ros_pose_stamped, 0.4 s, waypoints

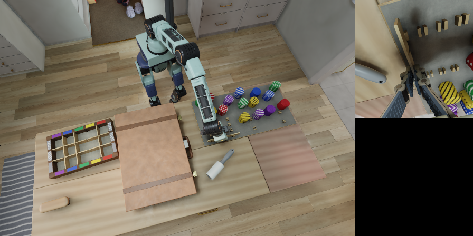R 714 111 54, 9 42 -90, -98 21 0, 4. Base. Camera 872 -271 1116, -34 16 -93, 44 90 -1
pose: {position: {x: 0.7139, y: 0.1113, z: 0.0541}, orientation: {x: -0.613, y: 0.759, z: 0.139, w: 0.170}}
gripper: {position: 0.0044}
base: {forward: 0.0000, left: 0.0000, turn_left: 0.000}

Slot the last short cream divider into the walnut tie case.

pose: {position: {x: 0.7138, y: 0.1113, z: 0.0626}, orientation: {x: -0.613, y: 0.760, z: 0.138, w: 0.169}}
gripper: {position: 0.0000}
base: {forward: 0.0000, left: -0.0001, turn_left: 0.000}
